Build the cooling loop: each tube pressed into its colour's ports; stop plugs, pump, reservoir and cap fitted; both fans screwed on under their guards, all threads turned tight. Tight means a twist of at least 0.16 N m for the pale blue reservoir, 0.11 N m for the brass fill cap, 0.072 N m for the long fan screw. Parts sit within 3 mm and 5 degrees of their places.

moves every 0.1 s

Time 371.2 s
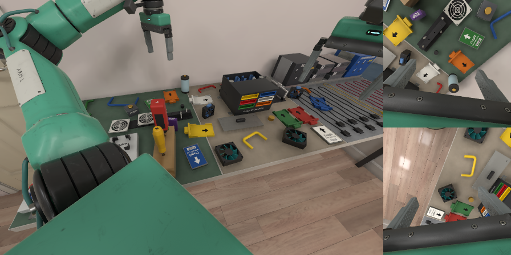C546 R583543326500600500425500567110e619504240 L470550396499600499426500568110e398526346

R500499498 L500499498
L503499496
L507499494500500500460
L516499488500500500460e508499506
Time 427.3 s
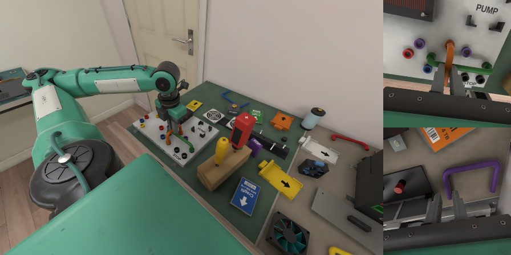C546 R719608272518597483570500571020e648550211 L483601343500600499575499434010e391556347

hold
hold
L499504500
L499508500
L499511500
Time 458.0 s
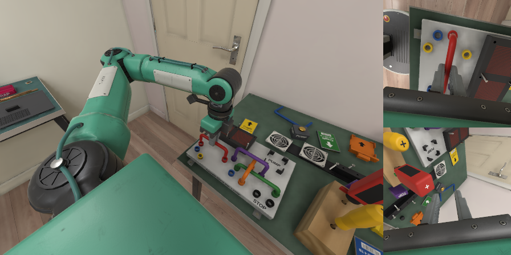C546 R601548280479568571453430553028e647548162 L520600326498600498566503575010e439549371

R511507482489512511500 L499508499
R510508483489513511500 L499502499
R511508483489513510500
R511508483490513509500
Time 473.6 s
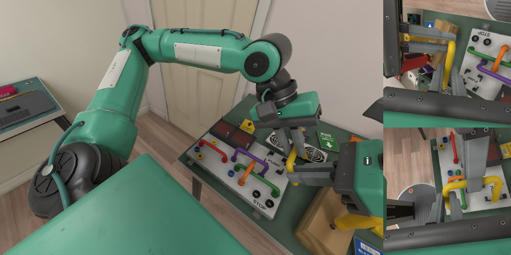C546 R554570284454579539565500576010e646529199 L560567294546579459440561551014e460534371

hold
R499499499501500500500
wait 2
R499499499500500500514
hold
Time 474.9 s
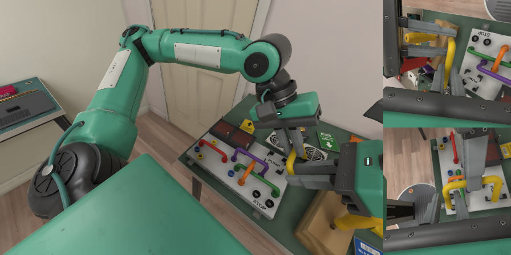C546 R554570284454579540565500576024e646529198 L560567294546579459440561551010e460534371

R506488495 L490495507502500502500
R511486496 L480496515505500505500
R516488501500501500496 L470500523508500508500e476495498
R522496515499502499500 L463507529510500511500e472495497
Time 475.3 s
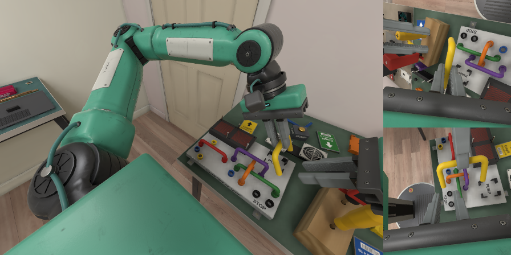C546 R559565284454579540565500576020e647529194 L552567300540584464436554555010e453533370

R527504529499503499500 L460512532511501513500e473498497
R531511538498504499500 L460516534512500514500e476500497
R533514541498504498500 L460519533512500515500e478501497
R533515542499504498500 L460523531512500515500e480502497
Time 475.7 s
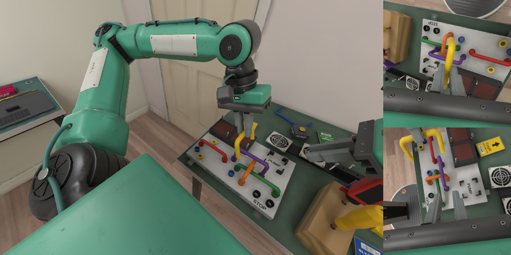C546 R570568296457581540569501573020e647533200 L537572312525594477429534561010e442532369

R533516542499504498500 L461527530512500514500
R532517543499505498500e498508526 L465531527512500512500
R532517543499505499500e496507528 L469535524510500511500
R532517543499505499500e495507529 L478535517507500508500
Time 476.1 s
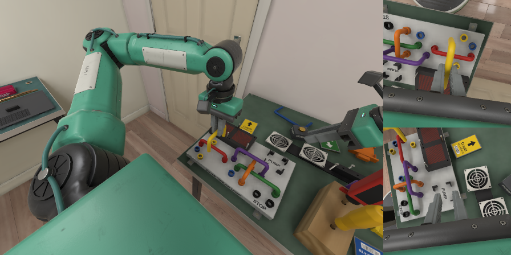C546 R586576317461583541573501568020e646536210 L520586326505600494425507565010e434536368

R532517543499505498500 L486533510505500505500
R531517543500504498500 L493524505503500503500
R531517542500504498500 L497514501
R531518542500505498500 L499506499
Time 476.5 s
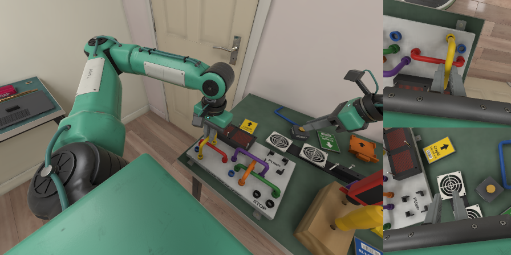C546 R599584336465584541577501563020e644541223 L516597329499600499425500566010e432540368

R531519542499505498500
R531520543499505499500
R531520543500505499500
R530522541500505498500
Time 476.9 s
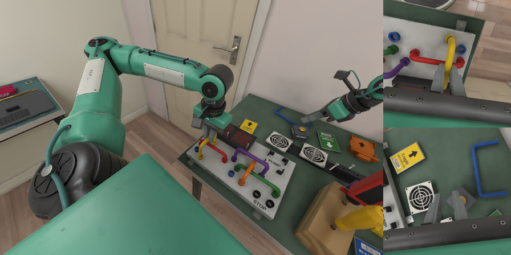C546 R613593354469585542581501558020e638547238 L516598329499600499425500566010e432541368

R528524539500504498500
R523527532500503499500
R516528522500503499500
R509523511
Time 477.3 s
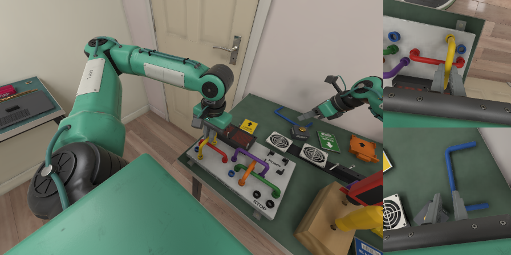C546 R622603367472586542584501555020e629555251 L516598329499600499425500566010e432541368

R503515503501501499500
R500507500
hold
hold
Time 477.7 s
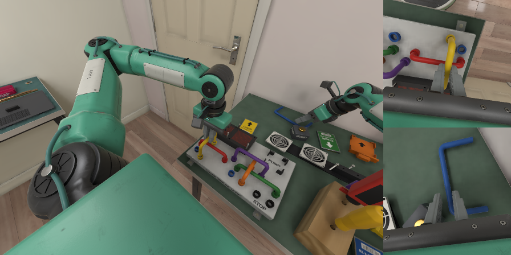C546 R623609370473586543585500553020e628557253 L516598329499600499425500566010e432541368

hold
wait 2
R500498498 L501499498
R500498497 L502499498
hold
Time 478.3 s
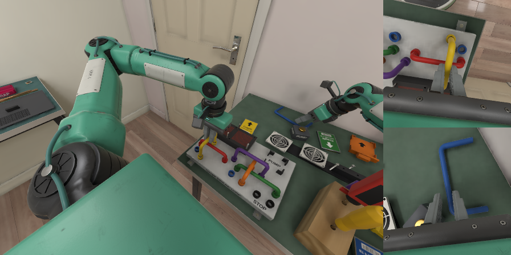C546 R623609369473586543585500553020e628557252 L517598328499600499425500566010e433540368

hold
hold
hold
L500500499
L500502499
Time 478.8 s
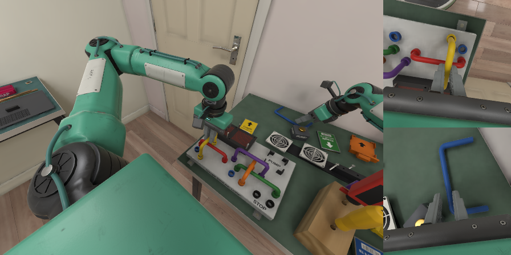C546 R623609369473586543585500553020e628557252 L517598328499600499425500566010e433540368

L499503499
L499503498
L500504498
L501505499
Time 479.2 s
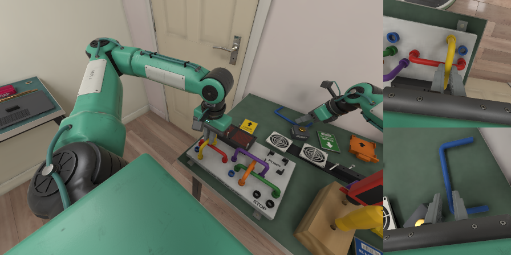C546 R623609369473586543585500553020e628557252 L516600328499600499425500566010e433541368

L500505499
L500504499
L500504499
L500499499
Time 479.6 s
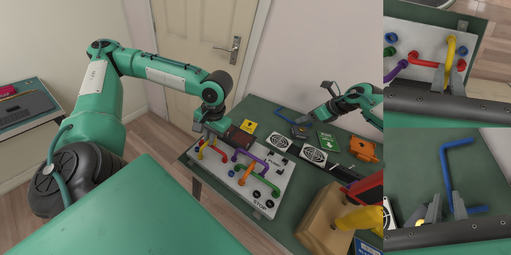C546 R623609369473586543585500553020e628557253 L516601329499600499425500566010e433542369

hold
hold
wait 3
L500504498
L500508498
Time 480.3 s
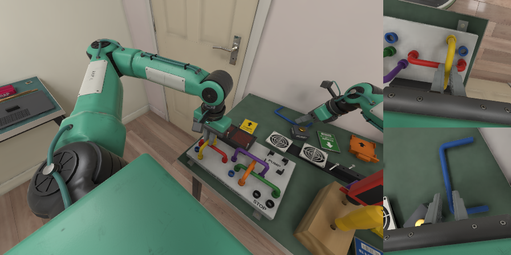C546 R623609369473586543585500553020e628557253 L516601329499600499424500566010e433542369

L500511499
L500513499
hold
hold
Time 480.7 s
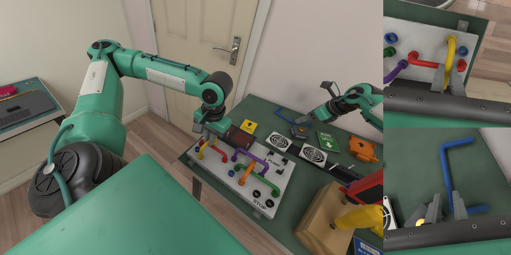C546 R624609370473586543585499553020e628557253 L517602329500600499425500566010e433543369

L500507499
L500503499
L500501499
L500499499500500500510
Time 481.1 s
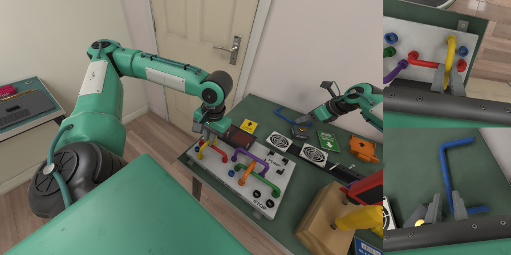C546 R623609369473586543585500553020e628557253 L517602328500600499425501566010e433543369

L500499499500500501509
hold
L500498498500500500500
hold
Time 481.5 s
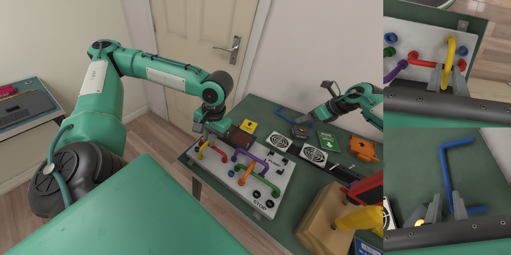C546 R623609369473586543585500553020e628557252 L516602328499600499425500566019e433543369

L500499499
hold
hold
hold
R501504499500499500500 L500493499
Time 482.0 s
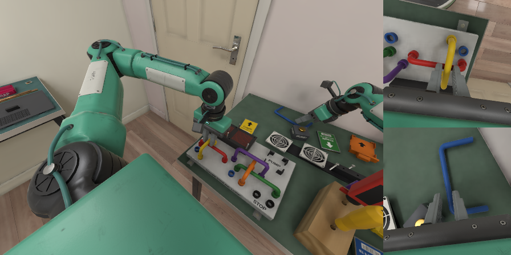C546 R623609369473586543585500553020e628557252 L516602328499600499425500566019e433543369

R502509499500498500500 L500486499
R502512499500498500500 L500478499
R501511499 L500475498
R500509499 L500477498
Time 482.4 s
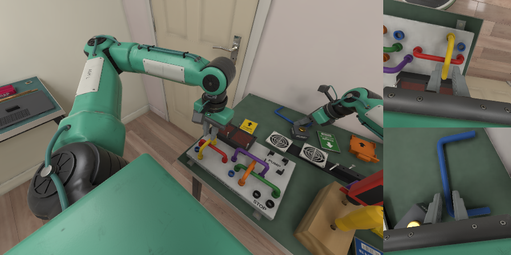C546 R624614370472586542583500555020e627560253 L517592328500600499425501566019e432540368

R500507498 L500483498
L500490499
hold
hold
R500499499500500500480
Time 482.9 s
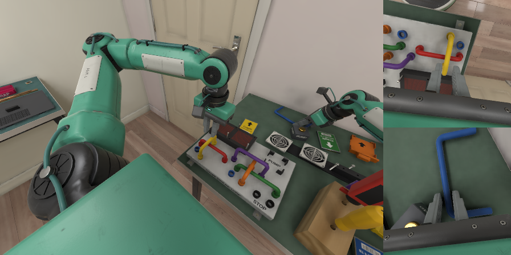C546 R624616369472586542583500555020e627561253 L517589328499600499425500566019e433538368

hold
hold
R500499498
hold
hold
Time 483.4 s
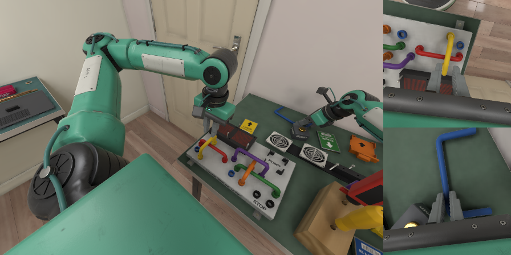C546 R624616369472586542583500555010e627561254 L517589329499600499425500566019e433538368

L502498499501502499500
L505498499502505499500e506494500
L510497499504509498500e511493501
R500498498 L515497499506512496507
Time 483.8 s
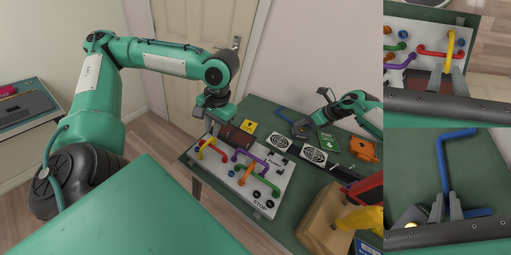C546 R624616369472586542583500555010e627561254 L518589329500600501428500569019e435536368

R500493499 L518496500508515495500
R500486498 L518496500509516495500
R497474497500499501500 L519496500509517496500
R494465493499499502500 L519496500509517497500
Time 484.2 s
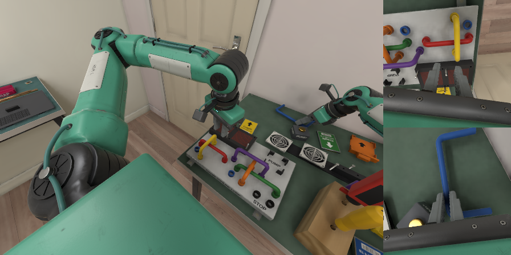C546 R624611369472586542583500556010e628558253 L526588329510599512448494585026e441535369

R484461485495497505500 L519495500510517497500
R474465476491495508500 L519495500510516497500
R467471470489493510500 L519495500510516497500
R465478467489493512500 L519495500511516498500
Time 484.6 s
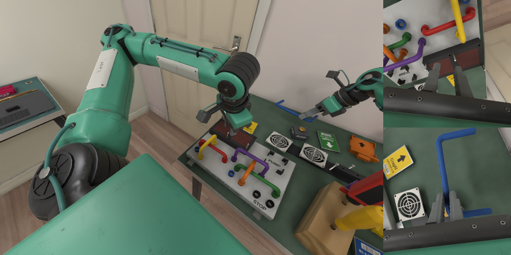C546 R614596361461587530579514560010e630551250 L535586330518596523469483594026e448533370

R464482466488492513500 L519495500512516498500e518492499
R463484465488492513500 L520495500512515499500
R463484466488493513500 L519495500512515500500
R463486466489493513500 L518496500512515500500
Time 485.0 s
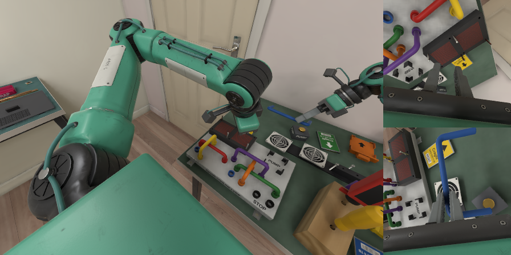C546 R601590348445583513569535563010e632551247 L542585331525591533488469594026e456530369

R463486466489493514500e503503497 L518495500512515500500
R465486467489493513500e503506495 L519495500513515501500
R469487470490493512500e502508497 L519495500514514501500
R474489475492495511500 L519495500514514501500
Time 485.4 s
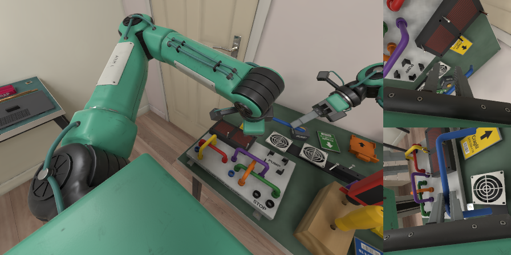C546 R585584333430571493552559562010e634553245 L551583331534583544512450586026e464527368

R481493483495497508500 L518495500513513502500
R488495489497498505500 L518494500514513502500
R494497494 L519494500515513502500
L518494499514512503500
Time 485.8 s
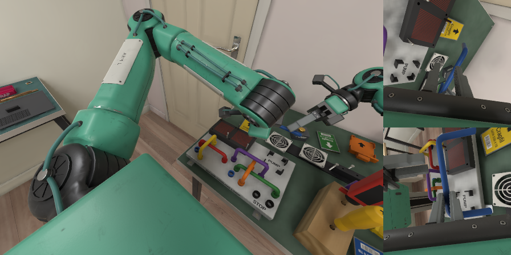C546 R579582328424564487545566560010e635555244 L559581332541574553530434570026e472524367

L516495499513511503500
L514496499512509503500e513492495
L510497500508506502500e509493495
R500499499 L506496500505504501500
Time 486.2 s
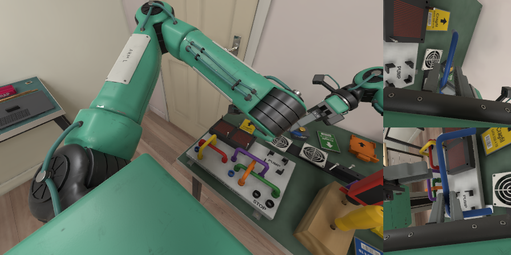C546 R579582328424564487545566560010e635555244 L565580332545568558540426554026e477520364

L502498499
hold
hold
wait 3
R499500499 L499499499
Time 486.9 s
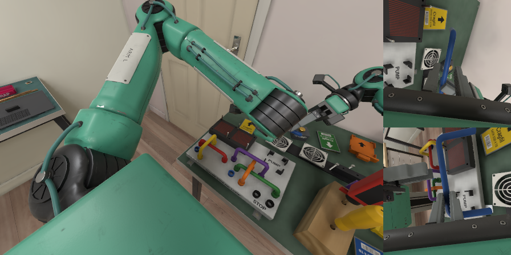C546 R579581328424564487545566560010e635555244 L566579332546566559542425551026e478519364

hold
hold
R499499500
hold
R499499499 L500500500
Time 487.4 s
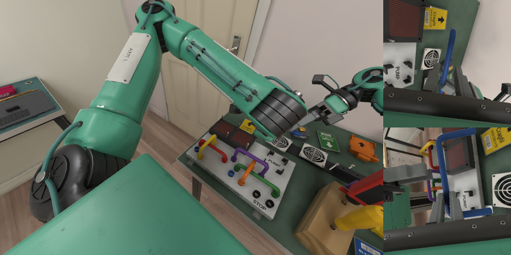C546 R579582329424564487545566560010e634555244 L566579332546566559542425551026e478520364

L502503503
L504506506500500501500
L505508507
L506509507
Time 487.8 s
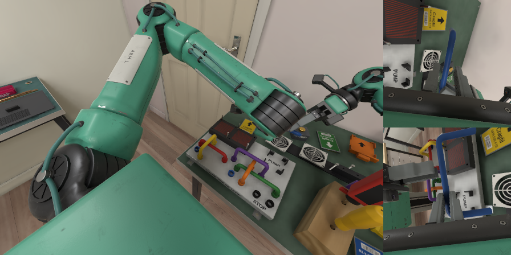C546 R579582328424564487545566560010e634555244 L568582334545567559543426551026e478521364

L505507506
L504505504500501500500
L502503502
hold
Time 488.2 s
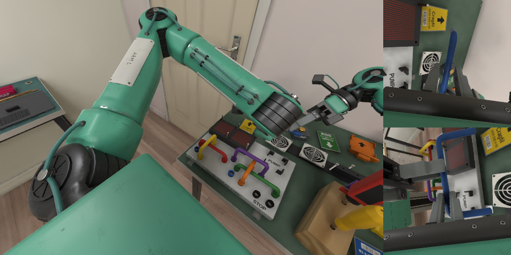C546 R579582328424564487545566560010e634555244 L569585337546567559543426551026e478524365

hold
L500499499500500500474
hold
hold
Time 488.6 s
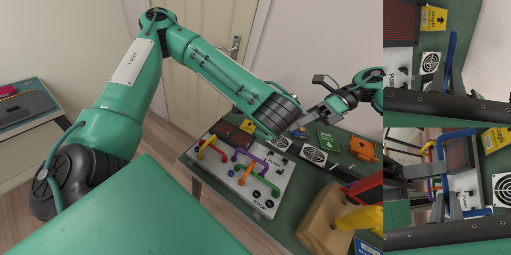C546 R579582328424564487545566560010e634555244 L570585337546567559543426551011e478524365

hold
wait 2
R500499499500500500514
hold
hold
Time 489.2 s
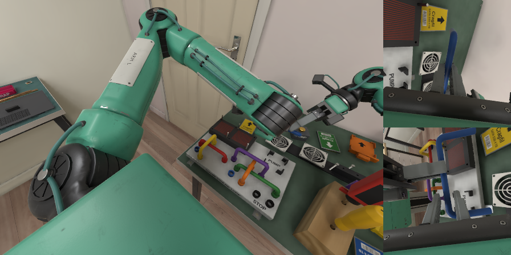C546 R579582328424564487545566560024e634555244 L570585337546567558543426551010e478524365

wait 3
R504495500
R509492500
R517492498502498498500
R525495496505496496512 L499499499
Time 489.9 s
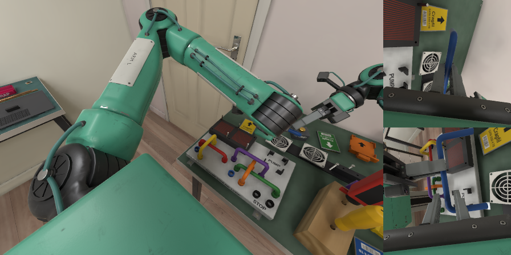C546 R583580329425565486545565561024e635554243 L570585337546567558543426551010e478524365

R533500493508494493500 L496495496
R538506489510492491500 L492491492499500501500
R540509486511490489500 L481486487495500504500
R540510486511490489500e508493485 L471483485491500507500
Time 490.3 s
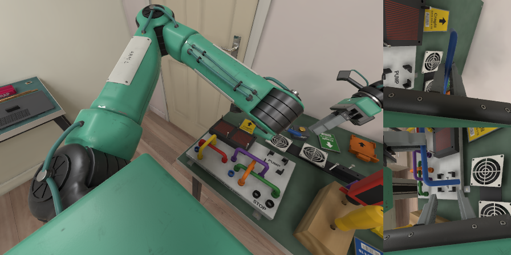C546 R599582325435575489545550574036e637552238 L566582334544570556545429554010e475522365

R539510486510489489500 L464483485488500510500
R538511486509489488500 L461485486487501512500
R539513487509488488500 L461487488486501512500
R539513487509488489500 L461487488485501512500e466499499
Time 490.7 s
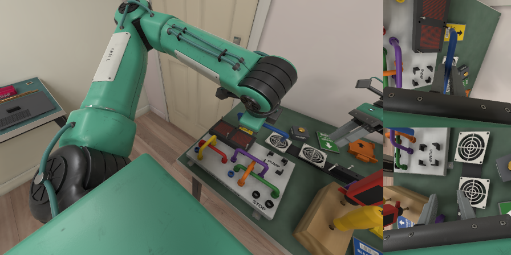C546 R614587320448585491540533586036e641550232 L552577329534583544554444563010e462519366

R538513487508488489500 L461488488485501513500e468500499
R538513486508488488500 L461490488485500513500e471503500
R538513486507487488500 L462492488485500512500
R538514486507487488500 L462495488485501512500
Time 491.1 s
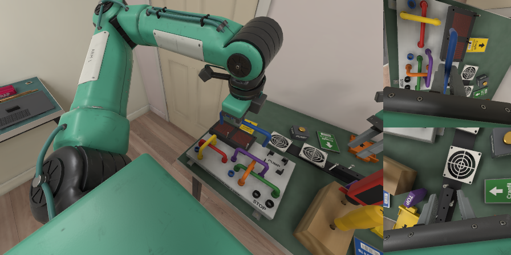C546 R633593314467594494525515596036e644550225 L534571324517596522563473573010e449519366

R538514487506487488500 L463501489486501512500
R538515486505487488500 L466510490487501511500
R537516486505487488500 L473525491490501509500
R536516487504487488500e504500486 L481537494493501507500e490521506
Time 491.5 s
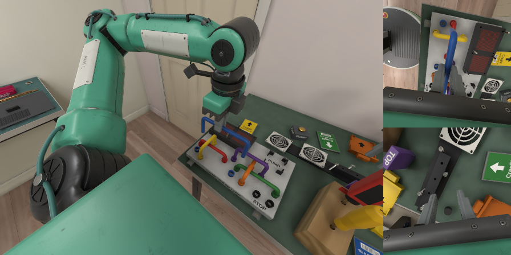C546 R649600309485599498507504600036e647551218 L521576320503600503566496575010e440526367

R533516488503489489500 L489541496496500504500e496519505
R528515490503490491500 L495537498e499517505
R518513493502493494500 L498527499
R510510496501496496500 L500516499
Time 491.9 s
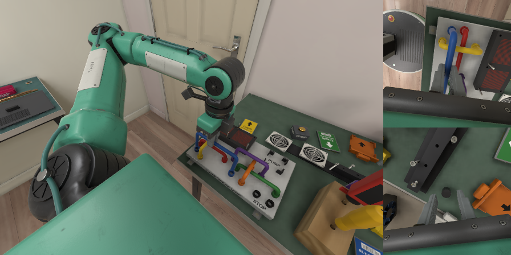C546 R661606305498600500493499600036e648551213 L517591319499600500566501575010e439533368

R503505498 L500507499
R500501498
hold
L499499499
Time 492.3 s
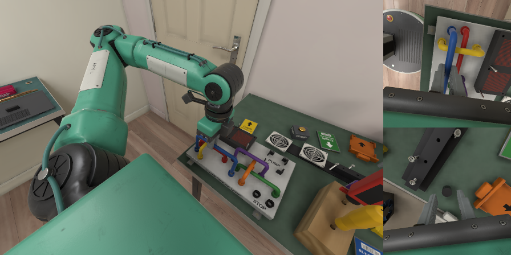C546 R662608305500600501492499600036e648552212 L518593319499600500566501575010e440534369

hold
L500501499499500500500
L500502499
L499503499
L499504499500500499500
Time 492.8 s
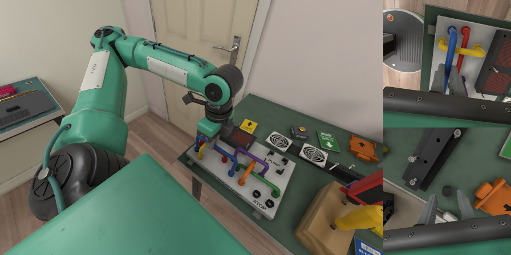C546 R662608305499600501492499600036e648552212 L518594319499600499566502575010e440534369

L499504499
L500504499
L500505500
L500505500
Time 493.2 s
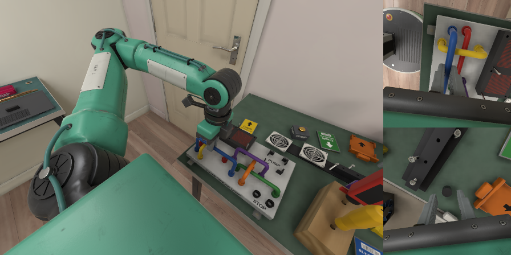C546 R662608305499600501492499600036e648552212 L518596318500600499566501575010e440536369

L499505499
L499505499
hold
L500499500
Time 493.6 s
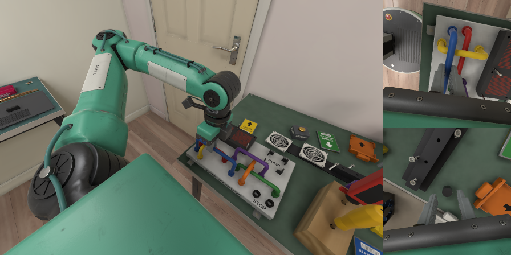C546 R662608305499600501492499600036e648552212 L518597319500600499566501575010e440536370

hold
hold
hold
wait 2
L499499499500500500510
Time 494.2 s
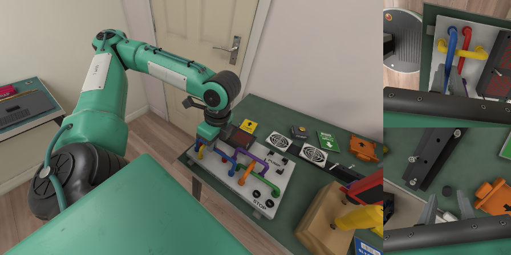C546 R662608305499600501492499600036e648552212 L518597319500600499566501575010e440536369

L499499499500500500509
hold
hold
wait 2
R499503499 L500493500
